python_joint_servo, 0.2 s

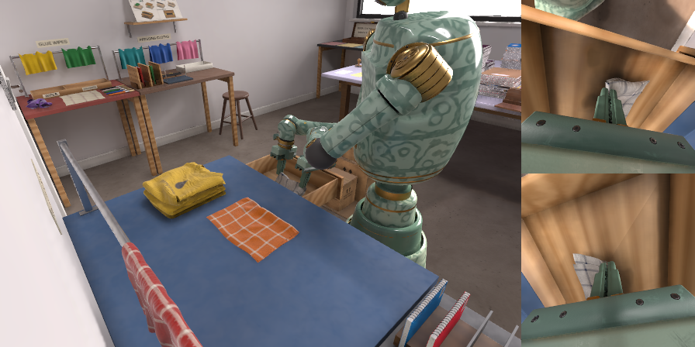R joints 9 -5 -5 97 147 106 15, 430 -161 702, 18 11 -98, -66 -72 -21, 2. L joints 51 -3 -100 83 63 -104 87, 328 -64 702, 25 9 -96, 64 73 23, 2. Torso joints 323. Base. Camera 325 1016 1376, 14 -86 -50, -99 -14 -4
right.servo_j([0.156, -0.087, -0.095, 1.685, 2.572, 1.844, 0.257])
right.gripper.move(0.002)
left.servo_j([0.891, -0.045, -1.746, 1.453, 1.095, -1.823, 1.511])
left.gripper.move(0.002)
torso.move(0.323)
base.move(0.000, 0.000, 0.000)

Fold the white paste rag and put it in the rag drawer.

right.servo_j([0.150, -0.070, -0.106, 1.676, 2.536, 1.873, 0.253])
right.gripper.move(0.000)
left.servo_j([0.876, -0.048, -1.732, 1.429, 1.101, -1.747, 1.447])
left.gripper.move(0.000)
